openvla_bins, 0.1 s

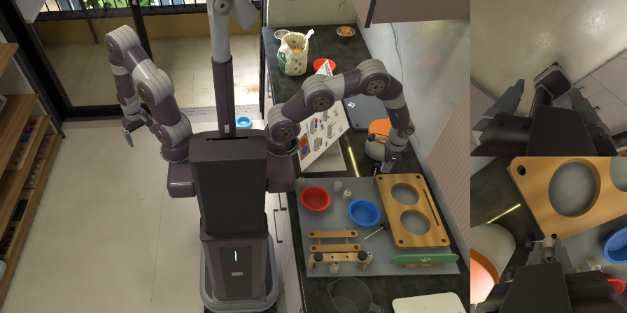R 592 40 1457, 4 65 76, -25 74 -62, 27. L -391 -83 1544, 3 64 77, 75 -53 41, 94. Base. Camera 1260, -4 -64 -77

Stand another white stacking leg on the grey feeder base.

128 128 128 128 128 128 4 128 128 128 128 128 128 255 128 128 128
